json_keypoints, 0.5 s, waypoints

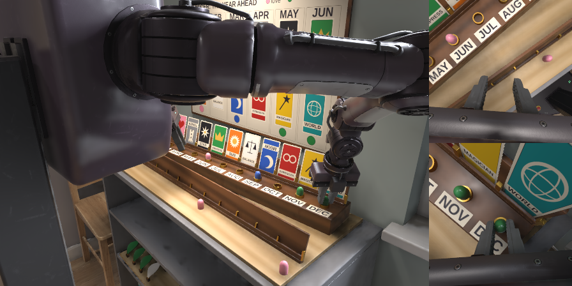R 566 -205 969, 23 24 -94, 71 -71 -1, 17. L 427 243 1054, 24 -24 -94, -71 -70 0, 38. Base. Camera -176 -530 1428, 65 67 -36, 71 -71 -2
{"right": {"points": [537.5, -233.9, 1082.3, 552.7, -191.9, 969.4, 578.7, -217.9, 969.2]}, "left": {"points": [398.3, 272.4, 1167.3, 406.4, 222.9, 1054.5, 447.5, 263.6, 1054.5]}, "base": [0.0, 0.0, 0.000]}

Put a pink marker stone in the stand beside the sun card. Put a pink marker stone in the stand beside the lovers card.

{"right": {"points": [537.1, -233.2, 1090.5, 544.9, -183.8, 977.7, 585.7, -224.7, 977.4]}, "left": {"points": [398.5, 272.3, 1167.2, 406.6, 222.7, 1054.5, 447.7, 263.5, 1054.4]}, "base": [0.0, 0.2, 0.000]}
